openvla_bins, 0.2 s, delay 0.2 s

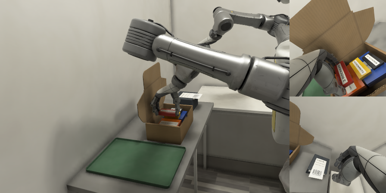R 310 -178 1308, 10 93 34, -72 -17 67, 24, tips 15 31 134, 25 71 135, 6 71 136, -11 71 131. L 100 66 1089, 9 93 35, 91 6 -40, 74, tips 11 -5 134, 25 -95 135, 7 -96 136, -11 -90 132. Base. Camera 565, -9 -94 -34

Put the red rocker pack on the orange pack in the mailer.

128 128 128 128 128 128 59 128 128 128 128 128 128 128 128 128 128 128 128 129 140 133 128 128 128 146 128 128 128 128 128 128 128 128 128 128 128 128 128 128 128
